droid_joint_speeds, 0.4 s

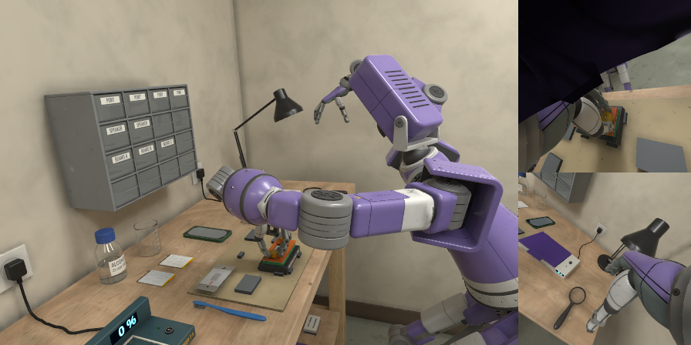R joints 64 126 -1 99 125 -78 6, 377 -423 313, 0 0 -100, 100 0 0, 96, tips 15 -12 123, 21 106 124, 4 106 125, -13 107 122. L joints 134 46 -96 81 132 -107 -109, 474 218 64, 0 -1 -100, 87 50 0, 18, tips 17 -31 124, 24 -63 125, 6 -63 125, -10 -43 56. Torso joints 314. Base. Camera 248 986 497, 30 -92 -26, -96 -29 -8

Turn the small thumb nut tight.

[0.00, -0.01, -0.01, 0.01, -0.01, 0.00, 0.00, 0.00, 0.000, 0.000, 0.000, 0.000, 0.000, 0.000, 0.000, 0.000, 0.000, 0.000, 0.000, 0.000, 0.50, -0.45, -0.79, 0.19, -0.30, -0.26, -1.88, 0.97, 0.001, 0.019, 0.007, 0.002, -0.011, 0.005, -0.001, -0.008, 0.004, 0.000, 0.000, 0.000, 0.003, 0.000, 0.000, 0.000]
